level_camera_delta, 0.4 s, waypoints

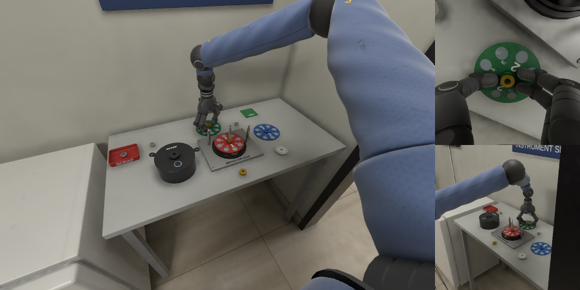R -48 561 746, 1 100 0, -62 0 -79, 34, tips 0 -29 159, 15 27 160, -15 28 160. Base. Head -13 43. Camera 570, 0 68 73, 100 0 0

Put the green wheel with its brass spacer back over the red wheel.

R499505499500500500495t500504500i500496500m500495499 B500501500
